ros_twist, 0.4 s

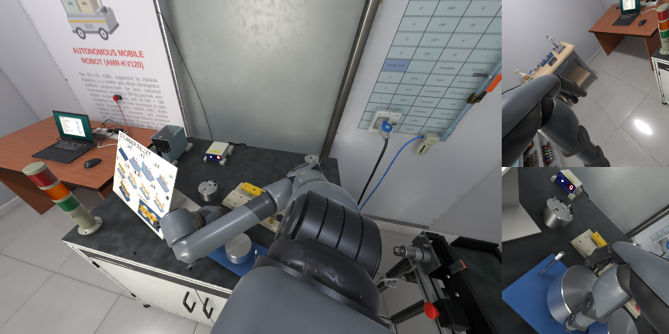R 398 -329 90, -7 -8 -99, 18 -98 6, 81, tips 16 -2 124, 28 94 125, 6 96 125, -14 43 57. L 429 391 552, 0 0 -100, -100 0 0, 96, tips 17 13 122, 29 -106 123, 6 -107 125, -18 -107 121. Base. Head -60 40. Camera 93 -74 689, 38 -66 -65, -87 -49 0

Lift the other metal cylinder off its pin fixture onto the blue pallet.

right_twist: {linear: {x: 0.001, y: -0.001, z: 0.012}, angular: {x: 0.00, y: 0.00, z: 0.00}}
right_gripper: {position: 0.066}
right_thumb: {thumb_x: 0.000, thumb_y: 0.000, thumb_z: 0.000}
right_index: {index_x: 0.000, index_y: 0.000, index_z: 0.000}
right_middle: {middle_x: 0.000, middle_y: 0.000, middle_z: 0.000}
right_ring: {ring_x: 0.000, ring_y: 0.000, ring_z: 0.000}
left_twist: {linear: {x: 0.000, y: 0.000, z: 0.000}, angular: {x: 0.00, y: 0.00, z: 0.00}}
left_gripper: {position: 0.096}
left_thumb: {thumb_x: 0.000, thumb_y: 0.000, thumb_z: 0.000}
left_index: {index_x: 0.000, index_y: 0.000, index_z: 0.000}
left_middle: {middle_x: 0.000, middle_y: 0.000, middle_z: 0.000}
left_ring: {ring_x: 0.000, ring_y: 0.000, ring_z: 0.000}
cmd_vel: {linear: {x: 0.000, y: 0.000}, angular: {z: 0.000}}
head: {pan: 0.00, tilt: 0.00}
